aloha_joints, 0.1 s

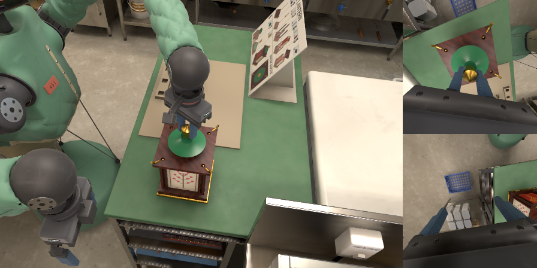R joints 23 119 -5 110 122 -99 15, 492 -627 277, 0 0 -100, 0 100 0, 110. L joints 135 -9 -113 72 143 -82 121, 673 -337 253, 0 0 -100, -81 59 0, 29. Torso joints 474. Base. Camera 717 -836 896, -1 61 -80, 100 7 4
[2.363, -0.161, -1.973, 1.253, 2.487, -1.423, 2.116, 0.26, 0.406, 2.074, -0.085, 1.918, 2.129, -1.723, 0.265, 1.00, 0.474, 0.000, 0.000, 0.000]

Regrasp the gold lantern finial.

[2.362, -0.161, -1.971, 1.252, 2.486, -1.425, 2.107, 0.00, 0.406, 2.074, -0.086, 1.918, 2.128, -1.723, 0.265, 1.00, 0.474, 0.000, 0.000, 0.000]
